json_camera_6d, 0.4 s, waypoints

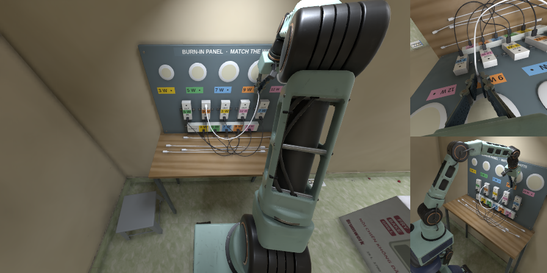R 271 -241 697, -1 37 93, -100 2 -2, 11. Base. Camera 684, 0 -69 -72
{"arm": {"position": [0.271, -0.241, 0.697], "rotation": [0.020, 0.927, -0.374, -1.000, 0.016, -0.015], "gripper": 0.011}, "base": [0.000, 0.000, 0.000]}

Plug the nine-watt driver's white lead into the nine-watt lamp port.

{"arm": {"position": [0.271, -0.247, 0.702], "rotation": [0.021, 0.928, -0.372, -1.000, 0.016, -0.015], "gripper": 0.000}, "base": [0.000, 0.000, 0.000]}
